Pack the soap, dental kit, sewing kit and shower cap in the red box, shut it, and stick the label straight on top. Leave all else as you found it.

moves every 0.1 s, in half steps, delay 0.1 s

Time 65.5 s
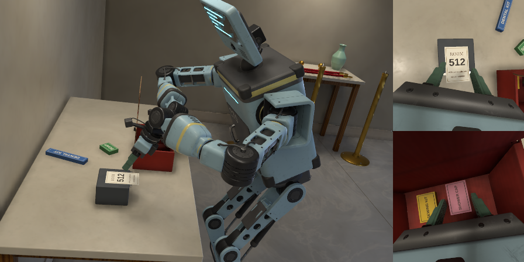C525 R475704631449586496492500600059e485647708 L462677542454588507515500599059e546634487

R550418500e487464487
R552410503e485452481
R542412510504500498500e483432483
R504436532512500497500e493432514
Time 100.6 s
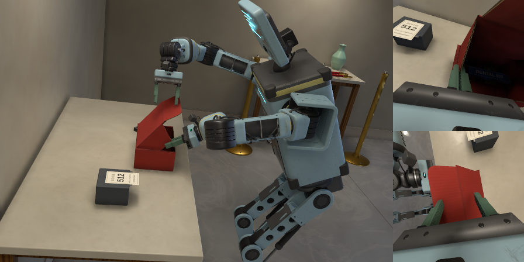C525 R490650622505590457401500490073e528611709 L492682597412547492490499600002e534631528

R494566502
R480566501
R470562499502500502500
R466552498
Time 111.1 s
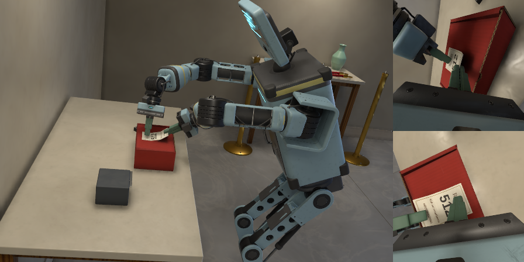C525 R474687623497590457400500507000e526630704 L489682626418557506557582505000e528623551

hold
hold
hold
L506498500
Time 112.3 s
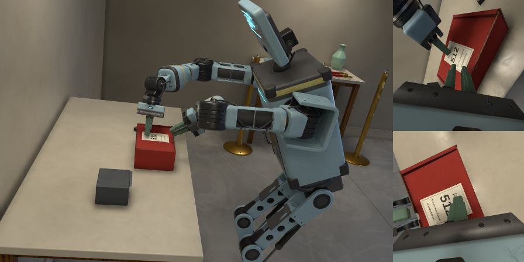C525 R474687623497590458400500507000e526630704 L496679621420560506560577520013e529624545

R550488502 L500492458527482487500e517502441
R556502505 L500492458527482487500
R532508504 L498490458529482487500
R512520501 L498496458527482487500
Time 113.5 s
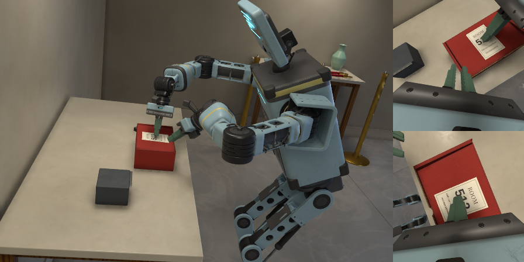C525 R485686624497591458400500507000e528628712 L496674593435573519554527580013e548629507

R530512503 L498492460527482487500
R510516500e502498504 L496494464523484489500
R502516500 L497496474516488491500
R500510500 L499496484510492494500
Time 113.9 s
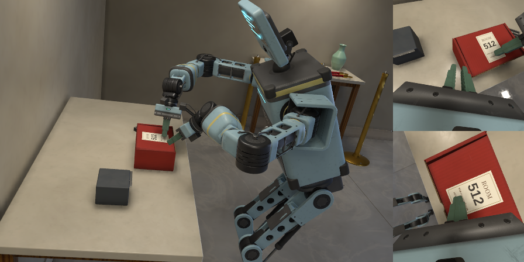C525 R492688625497591458400500507000e529627716 L496673585438574526544505590013e557629498

hold
hold
hold
hold
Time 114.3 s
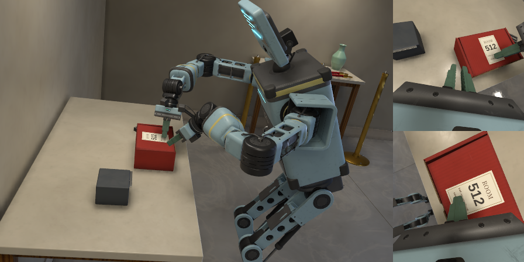C525 R492688625497590457400500507000e529627716 L495672583439574527541500591013e559630497

hold
L498502500
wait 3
R500482502502500500540 L500492494500500500540
R500456508502500500540 L501484486500500500540
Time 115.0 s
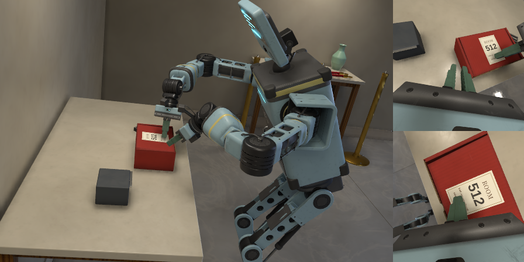C525 R492688625497590457400500507000e529627716 L495672583439574527541500591013e559630497

R500436532500500500540 L501482482500500500540
R505438562500500498540 L503486484500500500536
R502442582500500500534 L502490492
R502450590
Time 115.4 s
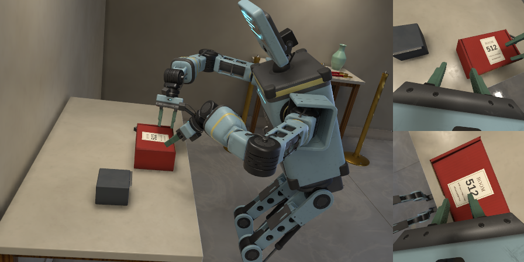C525 R492676632497591458400500507050e532622723 L496669579439574527541500591063e562628494

R504452588
R504456584
R503464566e530484540
R502476546e523486527
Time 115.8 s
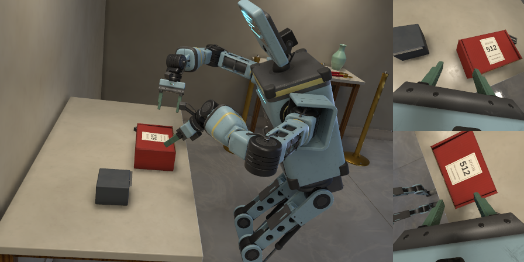C525 R492666651496591458400499507070e540618737 L496668579439574527541500591070e563628494

R501488524
hold
hold
hold
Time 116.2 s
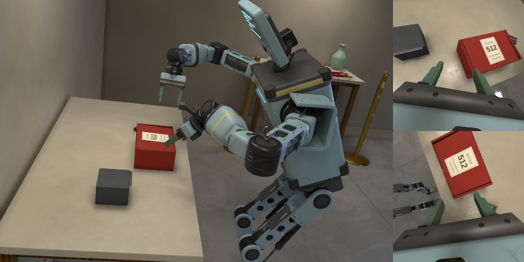C525 R493662658497591458400500507070e543616741 L496668579439574527541500591070e563628494

hold
hold
hold
hold
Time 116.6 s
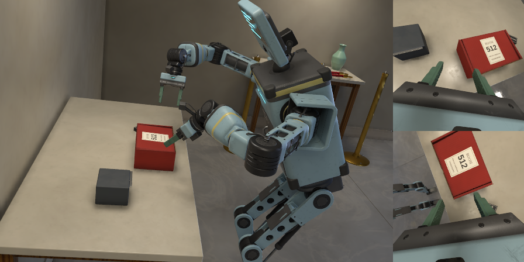C525 R493662658497591458400500507070e543616741 L496668579439574527541500591070e563628494

hold
hold
hold
hold
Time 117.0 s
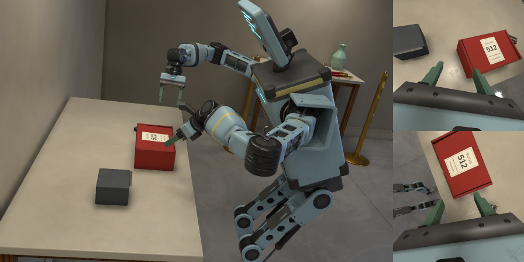C525 R493663658497591458400500507070e543616741 L496668579439574527541500591070e563628494

done
